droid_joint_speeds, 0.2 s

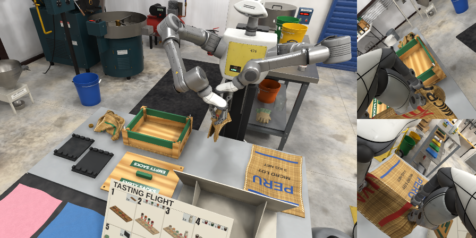R joints 111 48 -124 84 -9 44 97, 644 -49 263, 0 2 -100, -1 100 2, 0, tips 17 42 134, 25 58 136, 5 57 137, -11 51 131. L joints 108 48 -95 122 105 -30 0, 511 -57 263, 0 -2 -100, -2 100 -2, 3, tips 16 -36 135, 26 -55 136, 6 -57 137, -12 -53 132. Torso joints 715. Base. Camera 1537 58 918, -76 -25 -60, -33 94 2

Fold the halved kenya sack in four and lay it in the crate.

[-0.01, 0.02, 0.00, 0.01, 0.00, 0.00, -0.01, 1.00, 0.000, 0.000, 0.000, 0.000, 0.000, 0.000, 0.000, 0.000, 0.000, 0.000, 0.000, 0.000, 0.01, -0.02, 0.00, -0.01, -0.01, 0.00, 0.02, 1.00, 0.000, 0.000, 0.000, 0.000, 0.000, 0.000, 0.000, 0.000, 0.000, 0.000, 0.000, 0.000, 0.000, -0.001, -0.031, 0.00]
